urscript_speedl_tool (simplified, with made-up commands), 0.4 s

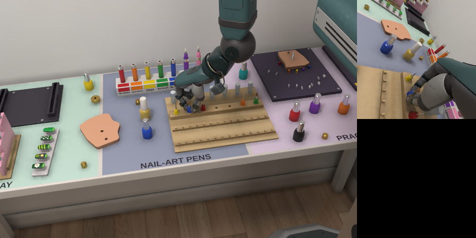R 0 641 730, 0 100 0, -88 0 47, 0, tips 15 38 124, 16 57 125, 7 44 72. Base. Camera 674, -3 68 73, 100 5 0

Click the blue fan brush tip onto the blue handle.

speedl(in_tool([-0.059, 0.056, -0.102, 0.00, -0.01, 0.12]), a=5)
rq_move(255)
set_thumb([-0.002, 0.003, -0.001])
set_index([0.000, 0.000, 0.000])
set_middle([0.000, 0.000, -0.007])
set_base([0.000, 0.000, 0.000])
